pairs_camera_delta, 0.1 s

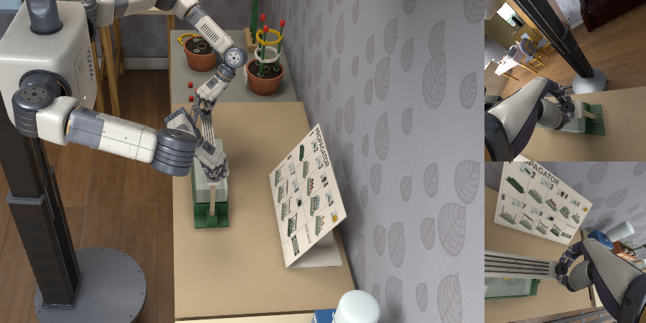R -92 38 1732, -7 70 71, 96 25 -15, 21, tips 16 29 124, 24 66 125, 5 64 124, -10 43 56, -22 41 51. L -128 -186 1952, -7 71 70, 83 -35 43, 21, tips 15 -29 124, 24 -65 125, 6 -66 125, -10 -43 56, -22 -41 51. Camera 2295, 7 -70 -71

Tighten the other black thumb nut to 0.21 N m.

R: position x=+1 y=-1 z=+1 rotation rx=-1.8 ry=+19.3 rz=+19.5 grip=-15 thumb thumb_x=+3 thumb_y=+19 thumb_z=-6 index index_x=-2 index_y=-10 index_z=-3 middle middle_x=+0 middle_y=-6 middle_z=-2 ring ring_x=+0 ring_y=+0 ring_z=+0 little little_x=+0 little_y=+0 little_z=+0 | L: position x=+0 y=-2 z=+2 rotation rx=-1.3 ry=+19.5 rz=+19.3 grip=-15 thumb thumb_x=+1 thumb_y=-19 thumb_z=-7 index index_x=-1 index_y=+10 index_z=-3 middle middle_x=+0 middle_y=+9 middle_z=-3 ring ring_x=+0 ring_y=+0 ring_z=+0 little little_x=+1 little_y=+1 little_z=+1
